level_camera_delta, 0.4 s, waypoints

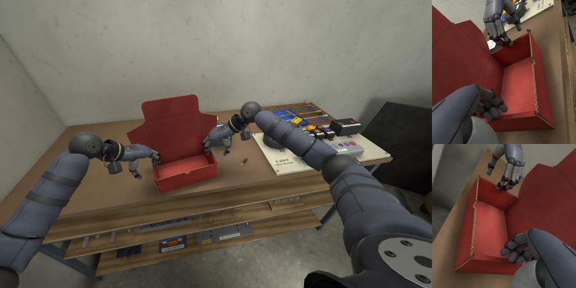R 2 463 506, -6 100 4, -99 -6 9, 54, tips 15 11 124, 21 82 125, 4 79 121, -13 82 122, -27 85 109. L -251 463 409, 2 100 8, -68 7 -73, 55, tips 15 -11 124, 21 -82 125, 3 -80 122, -12 -83 122, -27 -85 109. Base. Head -22 40. Camera 1374, 0 64 77, 100 0 0

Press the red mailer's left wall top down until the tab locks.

R514461488495500493504t500500500i500500500m501508508r500502499 L505457481491501502501t500500500i501499500m503496508r500500500l500500500 B500500500
